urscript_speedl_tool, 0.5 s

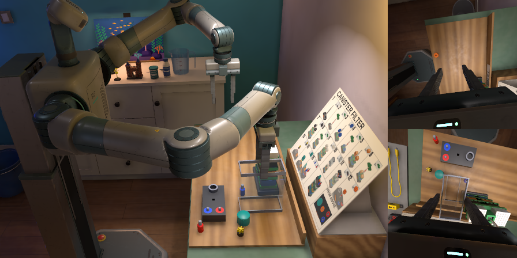R 181 734 949, -1 100 0, 0 0 100, 80. L 81 670 1317, 0 100 0, 100 0 -1, 63. Base. Camera 1720, -3 52 85, 100 5 0

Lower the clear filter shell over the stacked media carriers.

speedl(in_tool([0.001, 0.000, 0.018, 0.00, 0.00, 0.01]), a=5) # right
rq_move(96) # right
speedl(in_tool([0.000, 0.000, 0.000, 0.00, 0.00, 0.00]), a=5) # left
rq_move(129) # left
set_base([0.000, 0.000, 0.000])
